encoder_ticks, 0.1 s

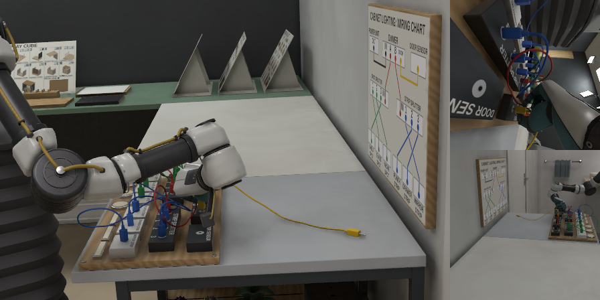R joints 11 37 90 100 -91 -140, 436 -247 884, 57 55 -61, -65 76 8, 8, tips 15 30 124, 15 63 125, 6 43 74, -10 40 65, -21 39 59. Torso joints 398. Base. Camera -196 -1493 1363, 47 84 -25, 86 -50 -6
2168,2466,3071,3189,1014,450,8,15,30,124,15,63,125,6,43,74,-10,40,65,-21,39,59,398,0,0,2048

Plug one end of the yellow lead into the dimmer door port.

2169,2466,3071,3188,1014,450,7,15,31,124,15,62,125,6,44,74,-10,40,66,-21,39,60,398,0,0,2048
